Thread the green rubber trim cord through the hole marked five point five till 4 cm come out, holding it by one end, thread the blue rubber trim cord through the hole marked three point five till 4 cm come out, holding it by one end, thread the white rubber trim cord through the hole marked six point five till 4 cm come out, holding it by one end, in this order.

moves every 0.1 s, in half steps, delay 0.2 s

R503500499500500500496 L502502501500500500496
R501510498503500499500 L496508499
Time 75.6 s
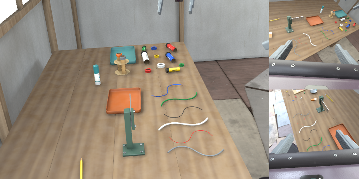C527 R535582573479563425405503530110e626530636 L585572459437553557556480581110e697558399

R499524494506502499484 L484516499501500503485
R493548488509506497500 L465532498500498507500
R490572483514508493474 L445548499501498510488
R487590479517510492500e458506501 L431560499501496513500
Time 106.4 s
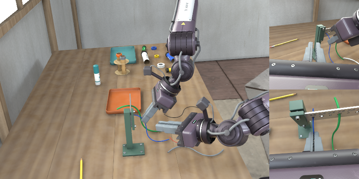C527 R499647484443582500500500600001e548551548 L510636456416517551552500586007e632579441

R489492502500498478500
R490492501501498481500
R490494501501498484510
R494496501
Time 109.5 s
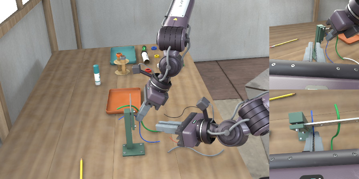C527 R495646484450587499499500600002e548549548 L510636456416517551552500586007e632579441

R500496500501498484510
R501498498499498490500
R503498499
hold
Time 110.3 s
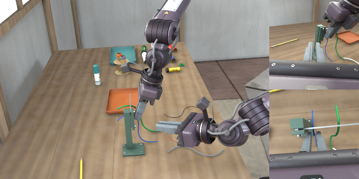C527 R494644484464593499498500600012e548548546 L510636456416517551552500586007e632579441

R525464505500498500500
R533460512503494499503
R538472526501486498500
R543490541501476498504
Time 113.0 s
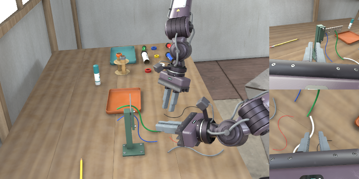C527 R522655513476595480436500577022e550545586 L510636457416517551552500586007e632579441

R496512495500500500496
R489526488
R482540481
R481548478499500502500
R487542484
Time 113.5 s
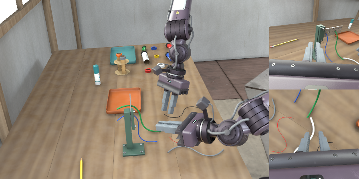C527 R520658511476595480436500577022e550547584 L510636457416517551552500586007e632579441

R493530493
R499522497
R501518498
R503512499
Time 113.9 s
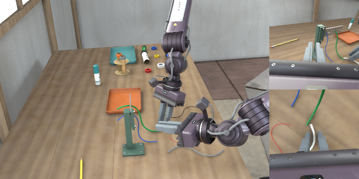C527 R517667508476595480436500577018e549552577 L510636456416517551552500586007e632579441

R502504501
hold
R502502501500500500482
hold
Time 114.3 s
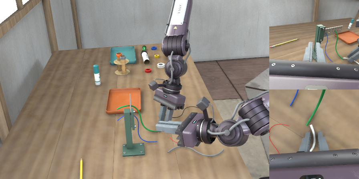C527 R517669507475595480436500577018e549553576 L510636456416517551552500586007e632579441

hold
hold
hold
hold
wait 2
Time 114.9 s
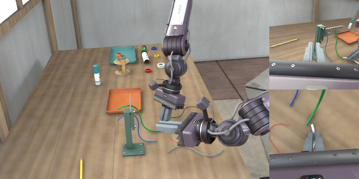C527 R517669508475595480436500577004e549553576 L510636456416517551552500586007e632579441

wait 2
R500488500500504500500
R500468500499510502500
R499440497499516502500e496470514
R499420497501522503500
R501406496501526503500
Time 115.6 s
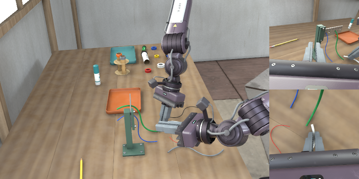C527 R516666507474595480439500579004e549552577 L510636456416517551552500586007e632579441

R501400496499530502500
R497402493498530503500
R496408488498528506500
R494420477499528509500
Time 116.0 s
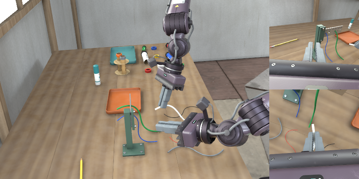C527 R516646507469594485456500590004e549544582 L510636456416517551552500586007e632580441

R491436463499528512500e486482452
R487458448499526516500e484486431
R481476439497524519500
R479502449498522518500
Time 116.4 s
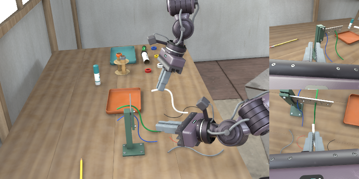C527 R514628502461592491476500597004e547539578 L510636457416517551552500586007e632579441

R476524464497516515500
R473548479498512511500
R471562493498508506500
R472564498501504503500
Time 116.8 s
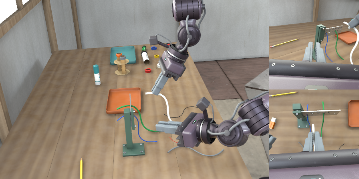C527 R509627490448586496492500600004e545540562 L510636456416517551552500586007e632579441

R476554500499504502500
R478534500
R480514501
R490504501
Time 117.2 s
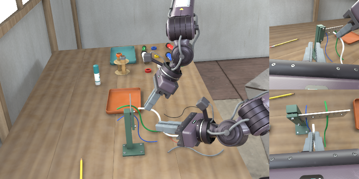C527 R502640489446584499498500600004e546547557 L510636456416517551552500586007e632579441

hold
R502500501
hold
R500500500
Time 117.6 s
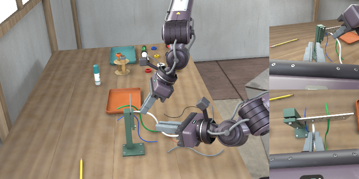C527 R499642489446584499498500600004e547548556 L510636456416517551552500586007e632579441

R496500499
R494498498
R494498498
R496500499
R497500501
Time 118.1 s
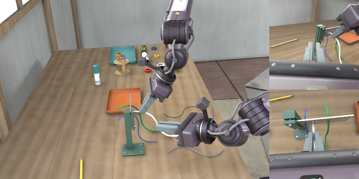C527 R498642489446584499498500600004e547548556 L510636456416517551552500586007e632579441

R497500501
R494500501
R493500500
R492500502
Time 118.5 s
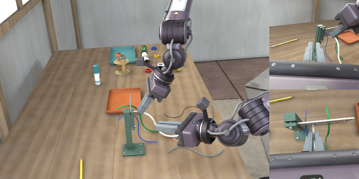C527 R496642489446584499498500600004e547548555 L510636456416517551552500586007e632579441

R490500501
R490500501
R491500499
R496500499
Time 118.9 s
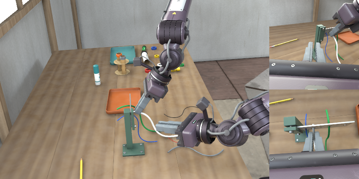C527 R494642489446584499498500600004e547548555 L510636456416517551552500586007e632579441

hold
hold
R502500501500500500511
hold
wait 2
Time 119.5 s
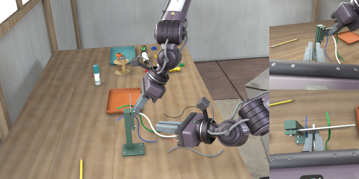C527 R492642489446584499498500600004e547548554 L510636456416517551552500586007e632579441

hold
hold
R507498500501500503500
R516494501500500507500
R525494502501500510500
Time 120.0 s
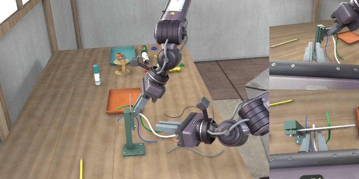C527 R492642489446584499498500600015e547548554 L510636456416517551552500586007e632579441

R529498503499500512500
R529508503499500512500e501500496
R527522503501500513500e502510489
R523526501499500512500e505518489
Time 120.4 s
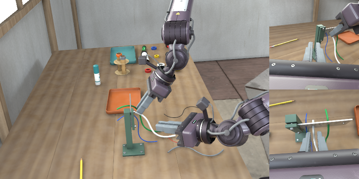C527 R497641489440580499498500600015e547548556 L510636456416517551552500586007e632579441

R521524502499500509500
R512512501500500507500
hold
R503502499500500500500
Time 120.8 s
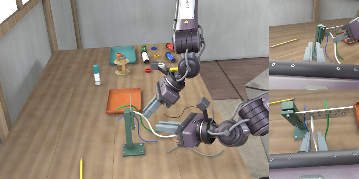C527 R501646490434575498498500600015e547550555 L510636456416517551552500586007e632580441

hold
hold
R500504500500502500500
R496510499500506500500
R494512498500506500500
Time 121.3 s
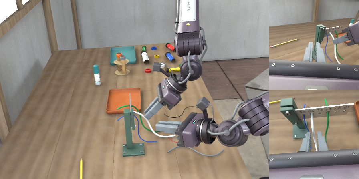C527 R502647490433574499498500600015e547551554 L510636456416517551552500586007e632580441

R494510498500506500500
hold
R500502500
hold
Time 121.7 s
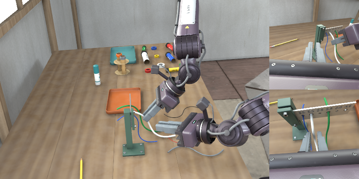C527 R500649489433574502502500600015e548553552 L510636456416517551552500586007e632580441

R502500501500500500484
hold
hold
hold
hold
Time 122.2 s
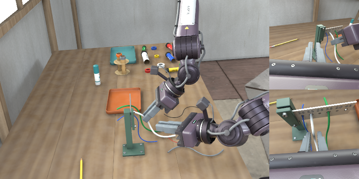C527 R500649489433574502503500600015e548553551 L510636456416517551552500586007e632580441

hold
R500498500501500496500
R496492499499498490500
R493488500498498484500
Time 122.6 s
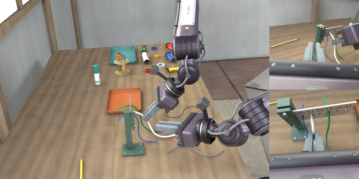C527 R500649489434575502503500600004e548553551 L510636456416517551552500586007e632580441

R492488502501498481500
R492488502501498481500
R490488501499498480500
R487492501500496478500
